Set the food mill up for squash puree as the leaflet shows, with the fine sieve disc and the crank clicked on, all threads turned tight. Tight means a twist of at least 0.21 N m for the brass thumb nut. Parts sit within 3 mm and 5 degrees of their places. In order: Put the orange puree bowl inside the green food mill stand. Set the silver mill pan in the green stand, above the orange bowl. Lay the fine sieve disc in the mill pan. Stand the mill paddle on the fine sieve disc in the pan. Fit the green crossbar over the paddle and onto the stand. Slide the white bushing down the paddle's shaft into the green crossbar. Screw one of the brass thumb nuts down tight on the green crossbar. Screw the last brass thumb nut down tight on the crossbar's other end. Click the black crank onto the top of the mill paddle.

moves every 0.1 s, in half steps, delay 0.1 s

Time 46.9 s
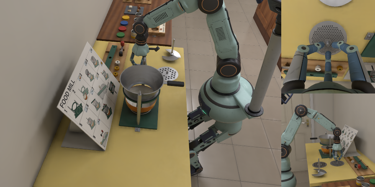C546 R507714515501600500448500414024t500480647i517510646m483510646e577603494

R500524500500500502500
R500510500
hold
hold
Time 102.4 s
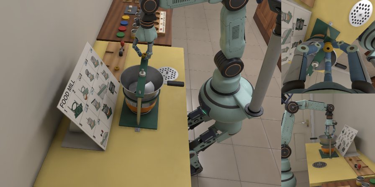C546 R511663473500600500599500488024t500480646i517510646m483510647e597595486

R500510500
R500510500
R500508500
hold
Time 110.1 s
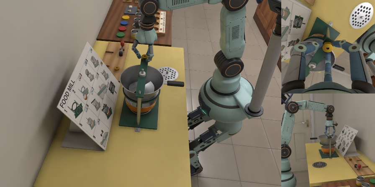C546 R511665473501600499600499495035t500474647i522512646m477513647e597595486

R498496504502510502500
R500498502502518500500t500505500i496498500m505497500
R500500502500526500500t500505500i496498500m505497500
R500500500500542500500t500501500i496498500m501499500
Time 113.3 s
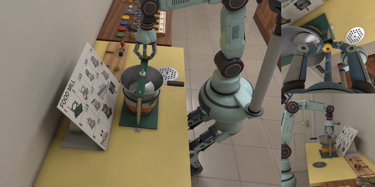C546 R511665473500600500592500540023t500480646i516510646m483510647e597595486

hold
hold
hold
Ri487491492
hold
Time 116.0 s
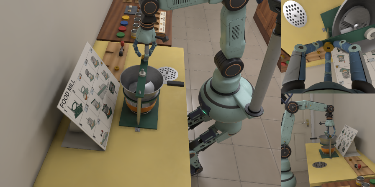C546 R511664473499600500433499426034t500475647i522513647m478512647e597595486

R500500500502384498500
R500500500502384500500
R500500500500384500500
R500500500500384500500
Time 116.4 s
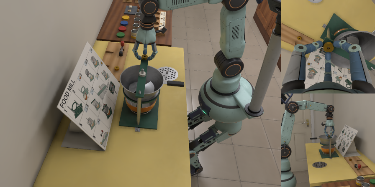C546 R511664473500600500515500401034t500475647i522513647m478512647e597595486

R500500500502384500500
R500500500502382500500
R500500500502384500500
R500500500500388500500
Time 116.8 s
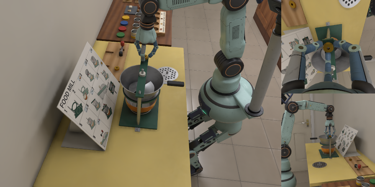C546 R511664473499600500585501448034t500475647i522513647m478512647e597595486

R500500500500410498500
R500500500502438500500
R500500500500468500500
R502500500500490500500
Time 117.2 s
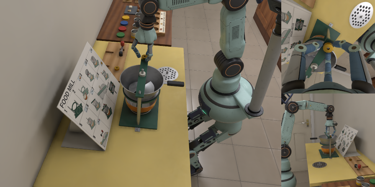C546 R511664473500600500600500495034t500475647i522513647m478512647e597595486

hold
R500500500500500500500
hold
Rt500505500i496498500m505497500
R500500500500504500500
R500500500500510498500t500505500i496497500m506497500
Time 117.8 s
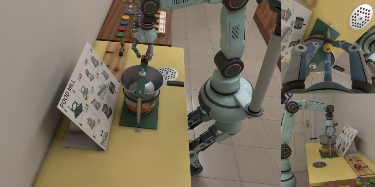C546 R511664473500600500600500495030t500477647i520512647m480511647e597595486

R500502500500518498500t500505500i496497500m502499499
R498502500500526500500t500500499i496497500
R500500500500542500500t500504498i496498498m506496497
R500500500500562500500t500508496i490496494m512492494
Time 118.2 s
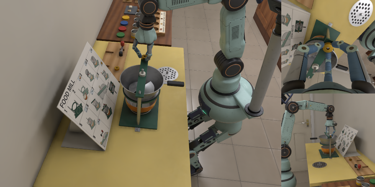C546 R511664473500600500598500479026t500479647i518509647m482512647e597595486

R498502498500586502500t500510496i487495493m514490493
R500500500500606502500i487496494
R500500500500616500500i486495494m513489493
R498500500500618500500t500510496i484495493m515488492
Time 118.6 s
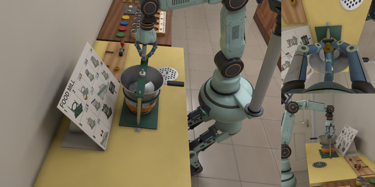C546 R511665473500600500562500421023t500481646i518509646m483511647e597595486

R498500500500618500500t500512495i483494492m517487491
R498500500500618500500i482494491m517487490
R498500500500618500500
R498500500500618502500
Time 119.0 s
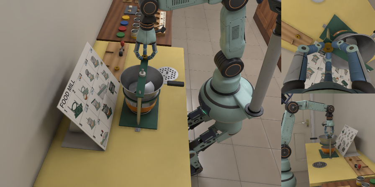C546 R511665473501600500478500402023t500481646i518509646m483511647e597595486

R498500502500620502500
R498500502500616500500
R498500502500618500500i481495491m516486491
R498500502500618502500
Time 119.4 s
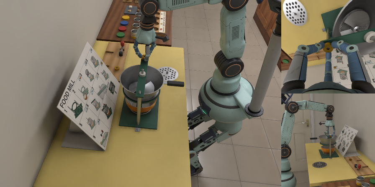C546 R511665473500600500410501456023t500481646i518509646m483511647e597595486

R500500502500618502500
R500500502500620500500
R500500504498620500500
R500500504500616502500
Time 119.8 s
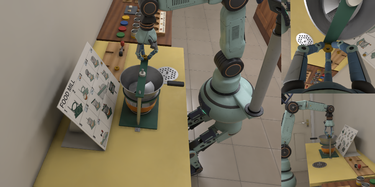C546 R511665473500600500410500543023t500481646i517509646m483510647e597595486

R502500502500616500500
R502500502500616500500
R502500502500618500500
R502500502500616502500
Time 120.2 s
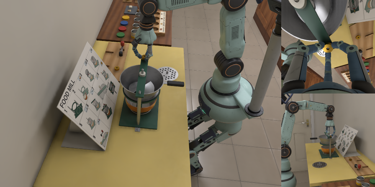C546 R511665473500600500476500597023t500481646i517509646m482510647e597595486

R502500502500616502500
R502500500500618500500
R502500500500618500500i482496492m518488490
R502500500500612500500
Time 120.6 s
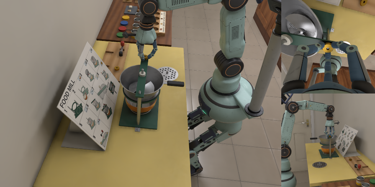C546 R511665473500600500560500580023t500481646i516509646m482510647e597595486

R502500500500588500500
R502500498500558500500
R502500498500530500500
hold
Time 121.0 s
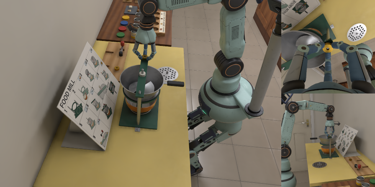C546 R511665474500600500594500534023t500481646i516510646m482510647e597595486

R500500498
hold
R500500498500496500500t500509496i487496494m514491493
R500500498500486500500t500503499i495499498m505497498
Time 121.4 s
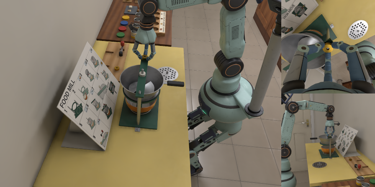C546 R511665474500600500594500533023t500481646i516510646m482510647e597595486

R500500498500470500500t500499500i501501500m499500500
R502500498500448500500t500497500i503502500m498502500
R502500498500428500500t500495500i504502500m496503500
R500500500500410500500
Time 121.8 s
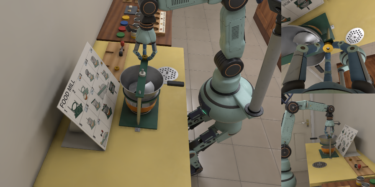C546 R511665473500600500577500564030t500477647i519512646m480511647e597595486

R500500502500396500500m497502500
R500500500500392500500i502500500
R500500500500392500500m500500499
R500500500500390500500i501500500
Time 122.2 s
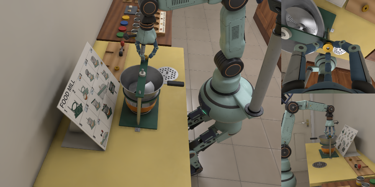C546 R511665473500600500507500600035t500475647i521512646m477513647e597595486

R500500500500392500500
R500500500500392500500
R500500500500390500500
R500500500500392500500
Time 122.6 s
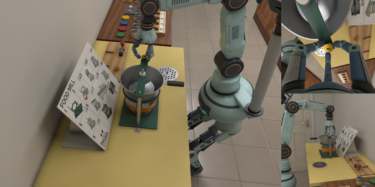C546 R511665473500600500432500573034t500475647i522512646m478513647e597595486

R500500500500392500500
R500500500500392500500
R500500500502390500500
R500500500502392500500
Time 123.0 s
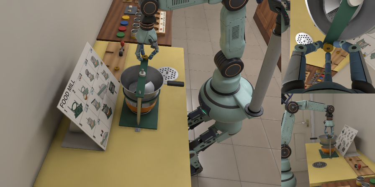C546 R511665473500600500400500499035t500475647i522512646m478513647e597595486

R500500500500392498500
R500500500500392498500
R498500500500392500500
R500500500500390500500
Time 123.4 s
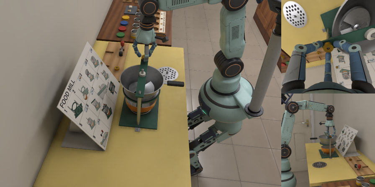C546 R511665473500600500432500426035t500475647i522512646m478513647e597595486

R500500500500392500500
R500500500500390500500
R500500500502394500500
R500500500502416500500
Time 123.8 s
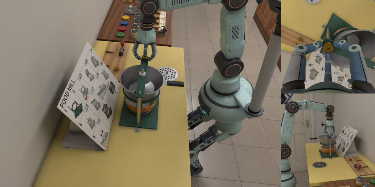C546 R511665473500600500507500400035t500475647i522512646m478513647e597595486

R500500500500440500500
R500500500500468500500
hold
R500500500500498500500
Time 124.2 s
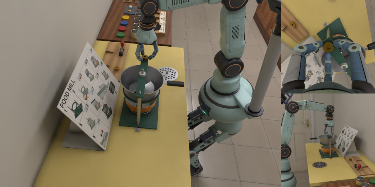C546 R511665473500600500535500406035t500475647i522512646m478513647e597595486

hold
hold
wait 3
R500502500
hold
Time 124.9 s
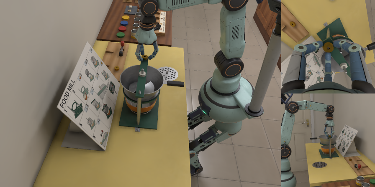C546 R511665473500600500535500406035t500475647i522512646m478513647e597595486

hold
hold
R502498500500504500500t500505500i496498500m504498500
R502498498500510500500
R502500498500518500500t500505500i496498500m504498500
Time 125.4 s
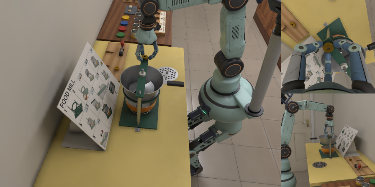C546 R511665473500600500533500406031t500478647i520512647m479512647e597595486

R500500500500526500500i496498500m504498500
R500500500500542500500t500500499i496498500m504498500
R500500500500562500500t500504498i496498498m504497498
R500500500500586500500t500511495i488493493m511491493
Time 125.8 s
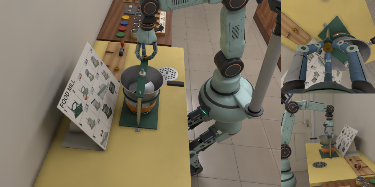C546 R511665473500600500507500400026t500479647i517510647m482512647e597595486

R500500502498606500500t500514494i486492491m514489491
R500500502498614500500t500514494i485491492m515488491
R500498500500618500500t500515493i484490491m516487490
R502498500500618500500t500516492i482489489m518485488
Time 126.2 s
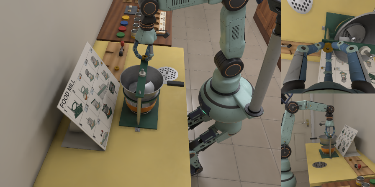C546 R511665473500600500442500418023t500481646i516510646m484512646e597595486

R502498502500618500500t500517492i481488489m519485488
R502498502500618500500
R502498500500618500500i481488488m518484487
R502498500500618500500
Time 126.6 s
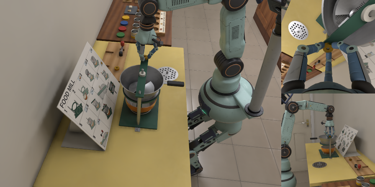C546 R511665473500600500400500504022t500481646i516510646m484512646e597595486

R502498500500616500500
R502498500500598500500m516482488
R502498500500578500500
R502498500500568502500
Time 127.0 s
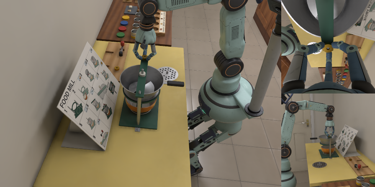C546 R511665473501600500432500574022t500481646i517509646m485512646e597595486

R502498500500566502500
R502498500500566500500i479491488m515481488
R502498498500564500500i478492488m513479489
R500498498500548500500
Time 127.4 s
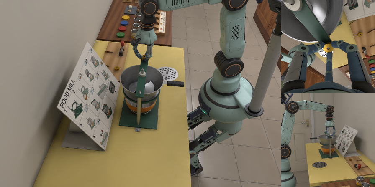C546 R511665473500600500476500597023t500481646i519507646m486513645e597595486

R500500500500490500500i475494487
R498500502i473495487m515488490
R498500502
Ri474493486m517491490
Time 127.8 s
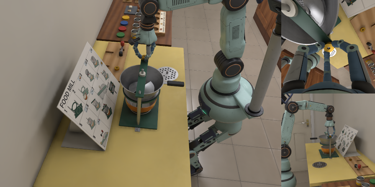C546 R512665473500600500477500597022t500482646i519508646m483505645e597595486

hold
R498500502500502500500
R498500502500512500500i475493487m517492490
R498500502500524500500
R498500502500532500500
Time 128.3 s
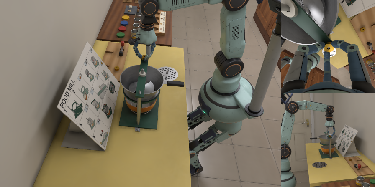C546 R512665473500600500482500598022t500482646i520508646m484506645e597595486

R498500500500498500500
Rt501516492i473496486
R500500502
hold
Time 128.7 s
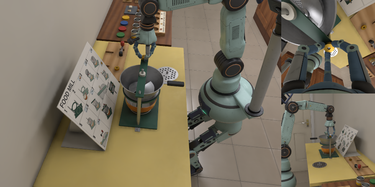C546 R512665473500600500483500599022t500482646i520508646m484507645e597595486

Rt501515493i473495487m517491491
hold
R500500502500510500500
R500500502500520500500t501515492i473495486m518492490
R500500502500530500500
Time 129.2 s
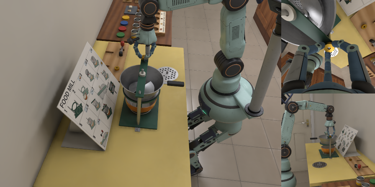C546 R512665473500600500490500600022t500482646i520508646m484509645e597595486

R500500504500536500500t501515493i472496486m517490490
R500500504500532500500
R500500504500522500500t501514493i471498486m517487489
R502500504500516500500t501514493i471500486
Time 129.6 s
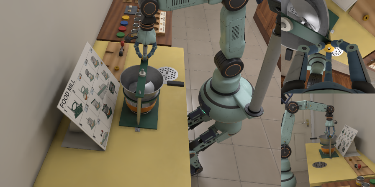C546 R511665473500600499511501599022t500483645i520505646m484512646e597595486

R502500504500516500500t501514493m517485489
R502500504500516500500t501513493i470501486
R504500504500514500500t501513493i470502486m517484489
R502500502500498500500t502513494m516483489
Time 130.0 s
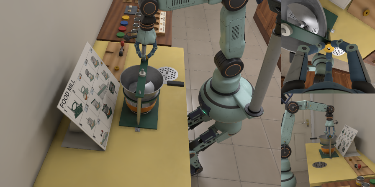C546 R511665473500600499521501598022t500483645i519505646m485512646e597595486

R502500500500494500500t502513494
Rt502513494m516482489
R502500502t502513494
Rt502513494
Rt501511495i475497488m515485491
Rt501505498i489500496m506493497
Rt500499500i500501500m499500500
Rt500497500i502502500m498501500
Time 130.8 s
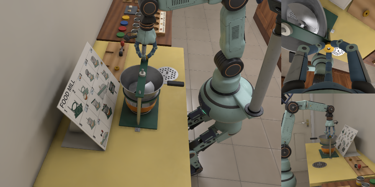C546 R511665473500600499518501598024t500482646i520505646m483512646e597595486

Rt500496500i503503500m496502500
hold
Ri501502500m499501500
hold
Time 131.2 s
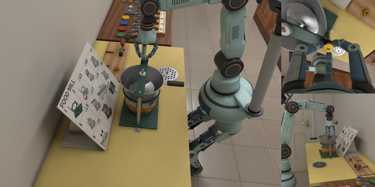C546 R511665473500600499518501598031t500478646i523508646m480514646e597595486

Rt500498500i500502500m499499500
Rt500497500i499503500
Ri499503500m498499500
Ri500503500
Ri500502501
R500498500t500495501i504503501m496502501
R500482500i504503500
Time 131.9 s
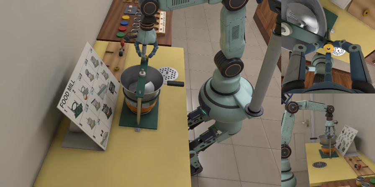C546 R511665473500600499518501598035t500475646i522512646m478513646e597595486

R498464502500498500500t500496500i503502500m496502500
R480460522500478500500
R455466545500452500500m499500500
R437496564500442500500
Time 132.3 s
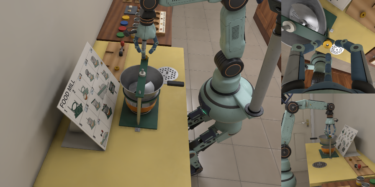C546 R508658476500600499507501600043t500470646i526514647m474515646e593596486

R428530571502440500500
R432556569502440500500
R437570564502440500500
R446580554500442502500
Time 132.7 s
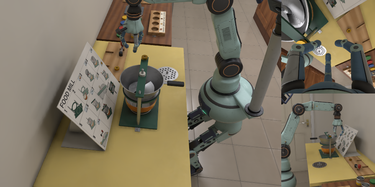C546 R494665491501600499462501593043t500470646i526514647m474515647e579602489

R450590551500442502500
R454594549502440500500
R455592545502438500500
R453592547502438502500
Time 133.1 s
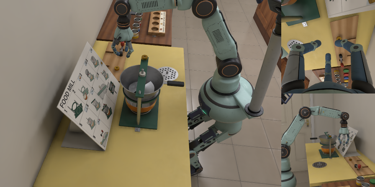C546 R483685502501600500426501567043t500470646i526514647m474515647e566610493

R453584547500440502500
R459566542500454502500
R468548533502474500500
R482526518502488500500
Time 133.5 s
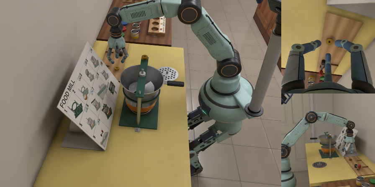C546 R474701512501600499406501534043t500470646i526514647m474515647e556619497

hold
R500500502500500502500
hold
R502502500
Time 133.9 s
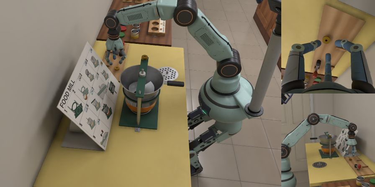C546 R472704514500600500405500531043t500470646i526514647m474515647e555619498

R504520498
R510544499
R508556501
R504556500
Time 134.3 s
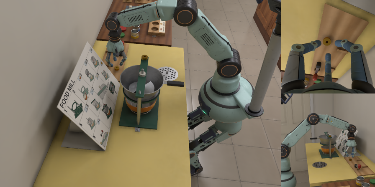C546 R473710514500600500405500531043t500470646i526514647m474515647e554620498

R502538500
hold
hold
hold
